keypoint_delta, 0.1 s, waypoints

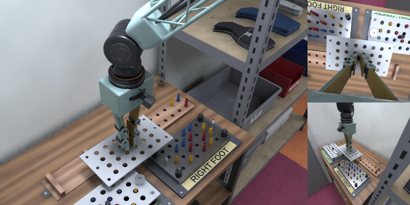R -67 729 626, -3 100 1, -72 -2 -70, 12. Base. Camera 1688, 1 68 74, 100 -1 0

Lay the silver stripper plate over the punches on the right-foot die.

R597490530497499491515501509 B500500500
